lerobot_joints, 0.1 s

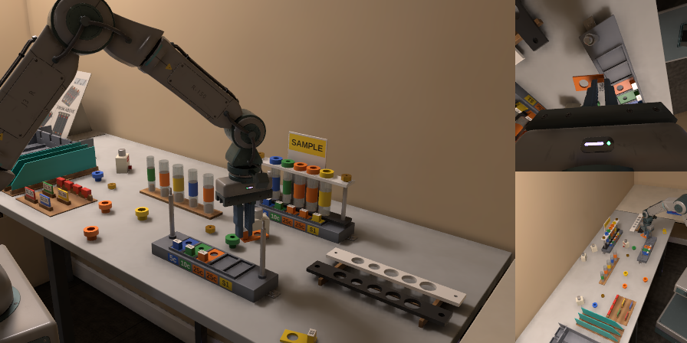R joints 0 33 -15 99 11 49 81, 574 -95 105, 0 0 -100, -99 17 0, 11. Torso joints 541. Base. Camera -10 -868 582, 59 74 -33, 78 -62 2
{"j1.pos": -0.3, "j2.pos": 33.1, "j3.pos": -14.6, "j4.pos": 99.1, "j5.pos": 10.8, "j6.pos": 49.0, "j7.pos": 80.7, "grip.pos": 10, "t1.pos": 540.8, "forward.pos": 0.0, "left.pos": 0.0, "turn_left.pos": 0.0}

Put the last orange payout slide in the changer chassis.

{"j1.pos": 2.0, "j2.pos": 28.9, "j3.pos": -11.0, "j4.pos": 108.8, "j5.pos": 8.1, "j6.pos": 42.9, "j7.pos": 66.7, "grip.pos": 6, "t1.pos": 540.7, "forward.pos": 0.0, "left.pos": 0.0, "turn_left.pos": 0.0}
